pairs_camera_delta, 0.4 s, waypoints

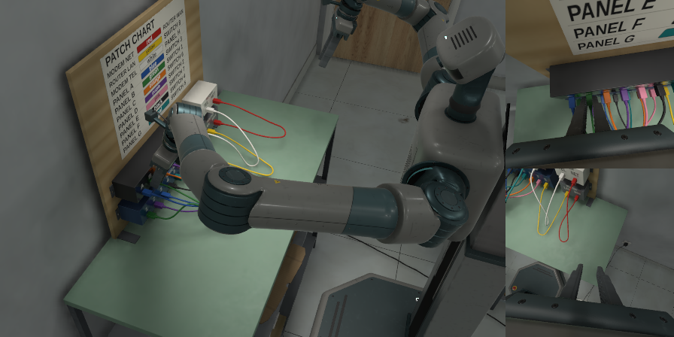R 237 -364 1576, -33 68 65, 9 -66 74, 34. L -262 33 1284, -40 58 71, 34 -63 70, 14. Base. Camera 1054, 2 -74 -67

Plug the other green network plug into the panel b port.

R: position x=-1 y=+0 z=+0 | L: position x=+0 y=+0 z=+0 rotation rx=+0.5 ry=-0.1 rz=+0.1 grip=+15 | base forward=+0 left=+0 turn_left=+0.0
